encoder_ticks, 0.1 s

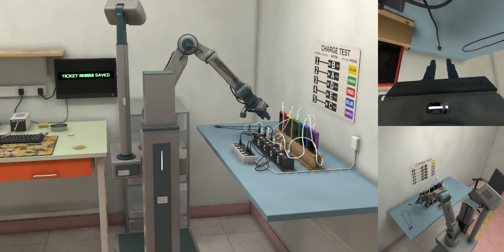R joints 88 21 -13 116 87 30 62, 62 -576 105, 33 -65 -68, 85 52 -9, 27. Torso joints 410. Base. Camera -2159 248 670, 95 -18 -25, -19 -98 0
3054,2283,1899,3368,3039,2389,2753,27,410,0,0,2048

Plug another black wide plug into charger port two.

3048,2380,1919,3297,3122,2385,2749,27,410,0,0,2048
